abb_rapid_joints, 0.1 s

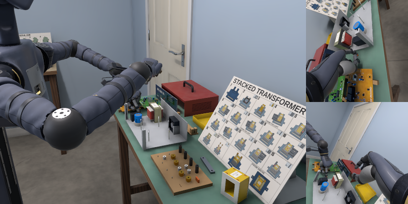R joints 81 44 -75 104 121 -27 -25, 531 17 1092, 8 66 -75, 33 69 64, 7, tips 15 31 124, 16 62 125, 6 44 75, -9 40 66, -21 39 60. L joints 72 79 -90 117 73 -41 -5, 464 310 838, 6 14 -99, -71 71 6, 0, tips 33 -78 94, 29 -110 121, 5 -41 64, -10 -37 59, -22 -37 55. Torso joints 648. Base. Camera 477 -1007 1397, 7 93 -37, 100 -8 -2
T_ROB_R: MoveAbsJ [81.4,43.7,-75.1,103.8,120.6,-27.1,-25.3], vmax, fine, tool0;
T_ROB_R: g_MoveTo 6.7;
T_ROB_R: Set_thumb [14.6,31.2,124.2];
T_ROB_R: Set_index [15.7,62.1,125.1];
T_ROB_R: Set_middle [6.5,43.7,74.6];
T_ROB_R: Set_ring [-9.4,40.1,66.1];
T_ROB_R: Set_little [-20.9,39.0,59.6];
T_ROB_L: MoveAbsJ [71.5,79.0,-90.4,117.5,72.6,-41.0,-4.8], vmax, fine, tool0;
T_ROB_L: g_MoveTo 0.0;
T_ROB_L: Set_thumb [33.2,-78.3,94.2];
T_ROB_L: Set_index [29.5,-110.1,120.8];
T_ROB_L: Set_middle [5.3,-40.6,63.9];
T_ROB_L: Set_ring [-10.0,-37.4,58.9];
T_ROB_L: Set_little [-22.0,-37.3,54.8];
Set_torso [647.8];
Set_base [0.0,0.0,0.0];

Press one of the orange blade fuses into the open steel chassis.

T_ROB_R: MoveAbsJ [81.4,43.6,-75.1,103.8,120.6,-27.1,-25.4], vmax, fine, tool0;
T_ROB_R: g_MoveTo 6.9;
T_ROB_R: Set_thumb [14.3,30.8,124.2];
T_ROB_R: Set_index [15.9,62.7,125.6];
T_ROB_R: Set_middle [6.0,43.0,74.8];
T_ROB_R: Set_ring [-9.5,40.1,65.8];
T_ROB_R: Set_little [-21.4,39.3,58.9];
T_ROB_L: MoveAbsJ [73.3,77.1,-91.2,111.5,86.0,-41.0,-24.5], vmax, fine, tool0;
T_ROB_L: Set_index [29.1,-108.5,121.4];
T_ROB_L: Set_middle [5.3,-40.6,63.8];
T_ROB_L: Set_ring [-10.0,-37.4,58.8];
T_ROB_L: Set_little [-21.7,-37.3,55.4];
